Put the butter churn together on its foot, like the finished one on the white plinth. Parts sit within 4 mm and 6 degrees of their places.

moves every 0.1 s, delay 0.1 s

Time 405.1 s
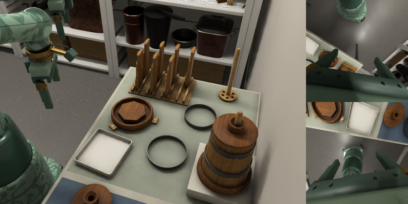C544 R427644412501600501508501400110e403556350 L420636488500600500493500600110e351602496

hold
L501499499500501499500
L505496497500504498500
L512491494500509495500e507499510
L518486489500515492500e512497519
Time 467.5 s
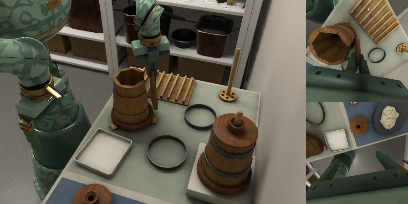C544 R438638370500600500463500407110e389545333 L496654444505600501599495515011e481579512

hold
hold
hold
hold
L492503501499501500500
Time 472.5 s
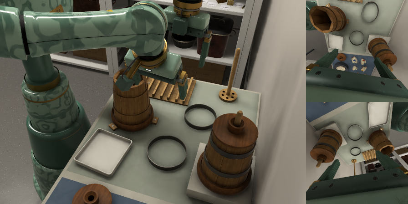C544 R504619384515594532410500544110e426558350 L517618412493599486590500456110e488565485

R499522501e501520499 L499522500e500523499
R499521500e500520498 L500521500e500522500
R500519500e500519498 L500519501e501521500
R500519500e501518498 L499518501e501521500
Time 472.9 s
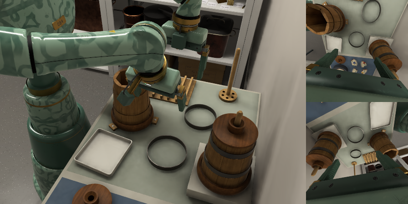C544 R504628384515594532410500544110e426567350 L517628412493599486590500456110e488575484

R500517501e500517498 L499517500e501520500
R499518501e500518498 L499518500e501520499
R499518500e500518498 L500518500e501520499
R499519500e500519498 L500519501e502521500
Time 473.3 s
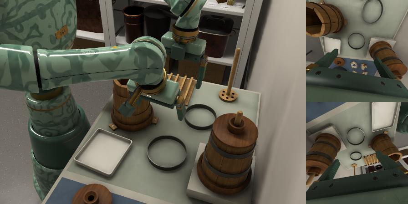C544 R504636384515594532410500544110e426574349 L517636412493599486590500456110e488583485

R500517500e501518497 L499518501e502520500
R500517500e501518498 L499518501e502520500
R500517500e501517497 L500517500e502519499
R499518500e501518497 L500518500e502520500
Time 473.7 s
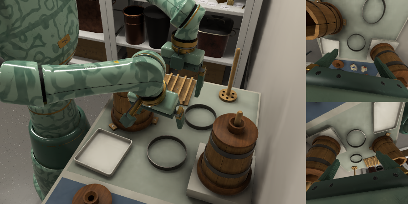C544 R504644384515594532410500544110e427582348 L517644412493599486590500456110e489592485

R499519500e501519497 L500519500e502521500
R500518500e501518497 L500518501e503521500
R500518501e501519497 L499518501e503522500
R500519501e501520497 L499519500e503522500
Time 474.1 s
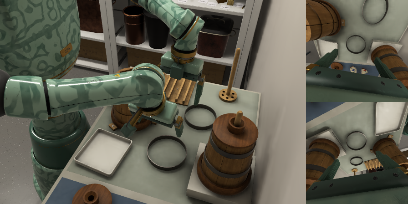C544 R504652384516594532410500544110e427589347 L517652412493599486590500456110e490601485

R499519501e501520497 L500519500e503522500
R499520500e501520497 L500519500501500500500e503522500
R500520500e501521497 L499520500e504523500
R500522500e501522497 L499522500e504525501
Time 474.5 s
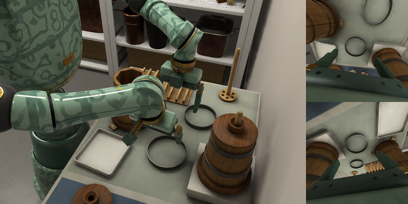C544 R504660384515594532410500544110e427598346 L517660412493599486590500456110e491610486

R500521500e501521496 L500522501e504525502
R499521500e501521496 L500521500e504524502
R499520500e501521496 L499520500e505524502
R499520501e502522496 L500520500e505524502
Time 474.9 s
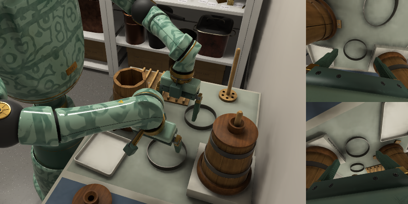C544 R504670384515594532410500544110e428607344 L517669412493599486590500456110e493621486

R500522501e502523496 L500521501e505525502
R500522500e502523496 L500522501e505525502
R500520500e502521496 L499520500e506524502
R499520500e502521495 L499520500e506524502
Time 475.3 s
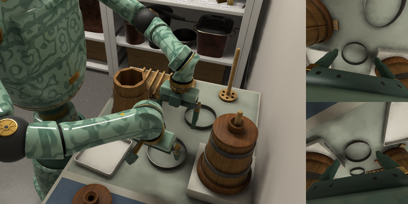C544 R504679384515594532410500544110e429616342 L517679412493599486590500456110e495631487

R499519500e502521495 L499519500e507523502
R500515500e502519494 L500516500e508521503
R500511501e501515495 L500511500e508517503
R499507500e501510497 L500507500e505511502
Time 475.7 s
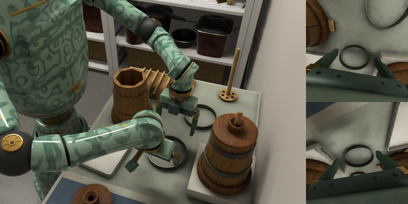C544 R504686384516594532410500544110e429624340 L517686412493599486590500456110e498640488

Le502503501
hold
hold
L499501501
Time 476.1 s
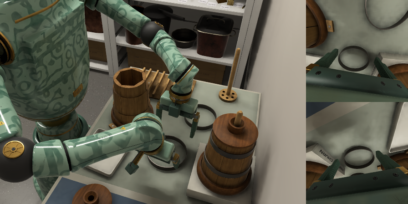C544 R504687384516594532410500544110e429625340 L517687412493599486590500456110e499641488

R500501501
hold
R499504501 L499504500499500500500
R499509501 L499509500
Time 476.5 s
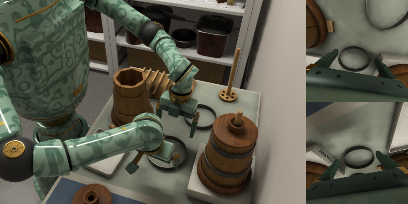C544 R504688384516594532410500544110e429626340 L517688412493599486590500456110e499641488

R499512501 L499512500
R500512501500501500500 L500511500
R500508500 L500507501
L499503501
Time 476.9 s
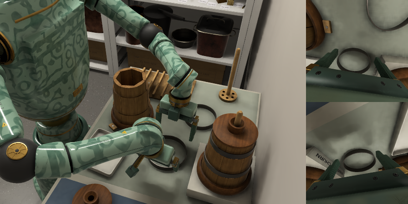C544 R504692385516594532410500545110e429628341 L517692412493599486590500456110e498643489

R499500500
hold
L500500500
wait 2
R501507500501500500500 L500507500
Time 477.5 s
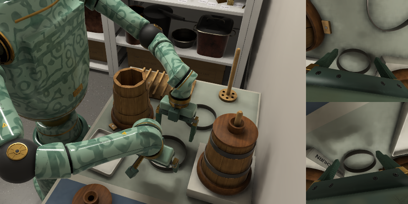C544 R504692385516594532410500545110e429628340 L517692412493599486590500456110e498643489

R502514500501499500500 L500514501
R501516500 L500518501
R500513501 L500515500
R499509501 L499509500
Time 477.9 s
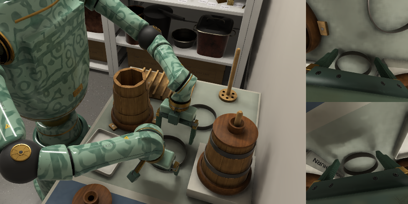C544 R505698384515593533410499544110e430631342 L517698412493599486590500456110e496646488

hold
hold
hold
R500499500500500500460 L500500500500500500460
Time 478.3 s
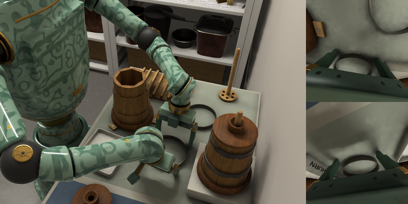C544 R505699385515593533410500544110e430631342 L517699412493599485590500456110e496646488

R500499500500500500460 L500500500500500500460
R500499500500500500468 L499499500500500500460
L498499499499500500490
R501499504 L496498496499500501490
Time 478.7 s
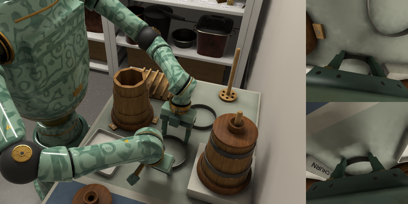C544 R504699384515594532410499544061e430631342 L518700413494599486590500456072e496646489

L496498497499500501488
hold
L496499495
hold
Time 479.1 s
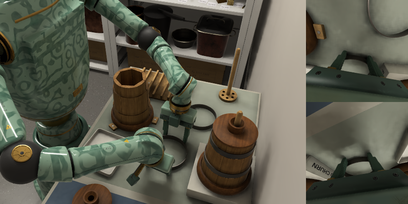C544 R504699383515594531410499544060e430631342 L518700413494599487590500456061e496646488

hold
R501494506 L496494496
R501486507 L496485496
R502477509 L496476499
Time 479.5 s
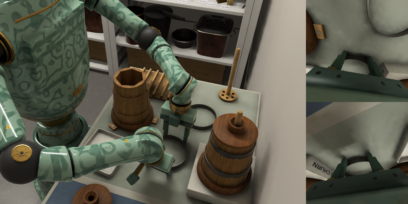C544 R504697383515594531410500544060e430630341 L518697413494599487590500456061e497645489

R502472513 L496471503497501501500
R502467518 L496467508496501502500
R502463523 L496463512495501503500
R503461525 L497461515495501503500
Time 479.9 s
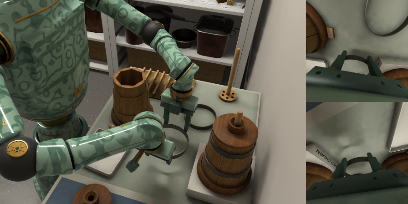C544 R505685388515594531410500544060e431624340 L518685418493599485590500456061e501641495

R503459527 L497459516494501503500
R503460527 L496460516494500503500
R503459527 L496459516494500504500
R503459527 L496458517494501504500
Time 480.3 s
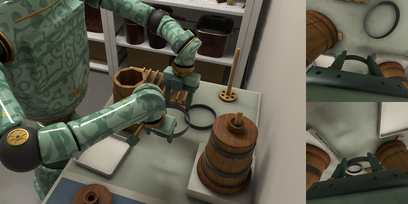C544 R505668397515594531410500544060e435617342 L519669427491597479590499457061e507635506

R503459528 L496459517494501503500
R502459529 L495460518495501503500
R501460529 L494460519495501503500
R498463531 L491463520494501504500e503487524
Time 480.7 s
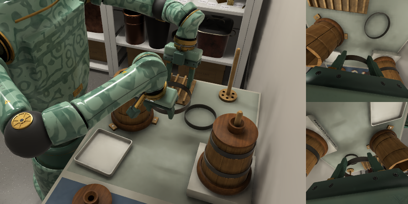C544 R505652406515594531410500544060e440608345 L519653436489596475590499456061e510626516

R495467534 L488467523493501505500
R487476535 L480477524492501505500
R475490533 L468491522491501505500
R466501528 L459502517492501505500
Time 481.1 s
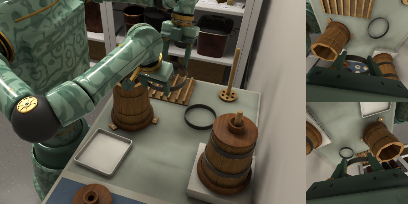C544 R499643418515594531410499544060e443604347 L513644447485593466590499456061e509624530

R462505523 L455505513494501504500
R460506520 L453506510495501504500e490516519
R459506519 L452508508496501504500
R463506517 L456507506496501504500
